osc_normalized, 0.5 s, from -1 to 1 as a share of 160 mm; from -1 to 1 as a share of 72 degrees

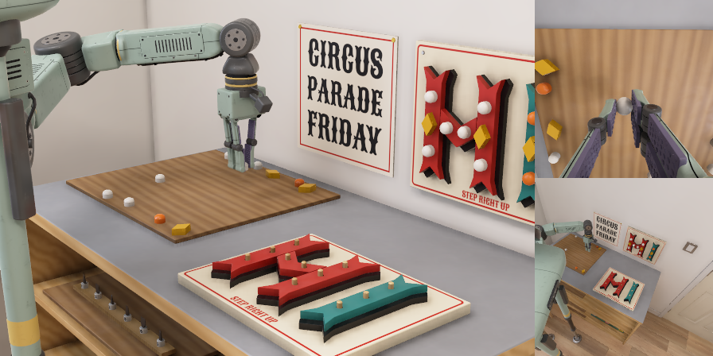R 674 -221 93, 0 0 -100, -89 45 0, 19. Base. Camera -750 -964 556, 86 42 -30, 43 -90 -1

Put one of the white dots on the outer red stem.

[-0.503, -0.460, 0.083, 0.000, 0.000, 0.000, 0.83, 0.000, 0.000, 0.000]
